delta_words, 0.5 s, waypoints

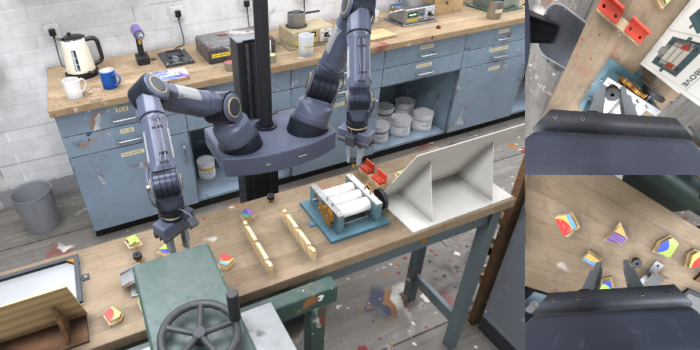R -271 862 903, 0 100 0, -61 0 -79, 38. L 271 814 1251, 1 100 1, 79 0 -62, 24. Base. Camera 964, -3 57 82, 100 5 0

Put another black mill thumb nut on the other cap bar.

R left 66 down 37 near 30 ccw 15 L left 9 down 4 near 4 tipaway 0 close 24 B500500500
